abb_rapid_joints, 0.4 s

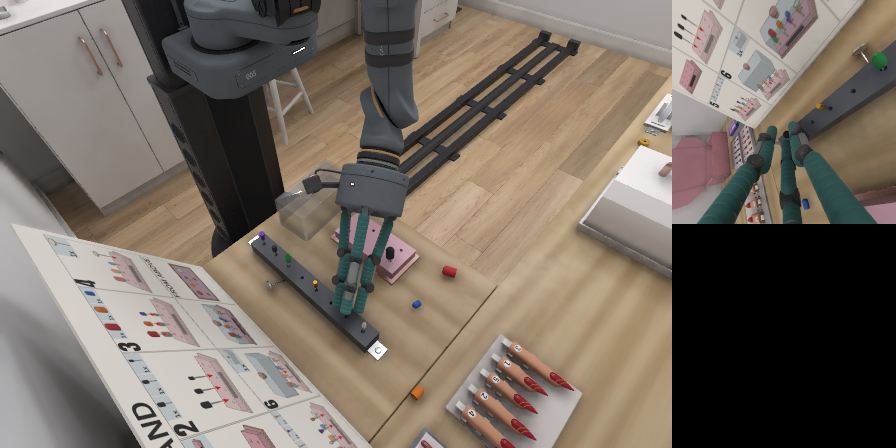R joints -20 33 50 123 -141 56 4, 614 -221 61, 36 -70 -61, -92 -17 -35, 22. Torso joints 713. Base. Camera 805 -410 577, -46 42 -78, 71 70 -4
MoveAbsJ [-20.0,32.8,50.0,123.1,-140.5,56.0,4.3], vmax, fine, tool0;
g_MoveTo 21.9;
Set_torso [713.3];
Set_base [0.0,0.0,0.0];

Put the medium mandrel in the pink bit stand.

MoveAbsJ [-19.6,32.7,50.7,122.4,-141.1,56.0,4.6], vmax, fine, tool0;
